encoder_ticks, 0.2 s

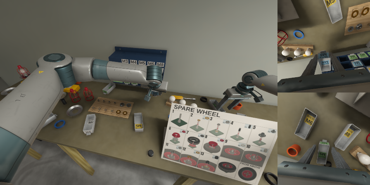R joints 81 75 -89 86 -94 74 -165, 587 -612 66, 14 -1 -99, 5 100 0, 68. L joints 95 4 -98 98 58 -72 80, 660 -155 172, 54 -22 -81, 37 93 0, 51. Torso joints 733. Base. Head -5 40. Camera 141 -10 618, 76 -6 -65, -8 -100 0
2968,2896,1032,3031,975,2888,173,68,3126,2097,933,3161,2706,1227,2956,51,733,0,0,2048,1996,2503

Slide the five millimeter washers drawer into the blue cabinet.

2955,2894,1028,3030,972,2872,176,68,3125,2096,933,3156,2706,1229,2952,40,733,0,0,2048,1996,2503
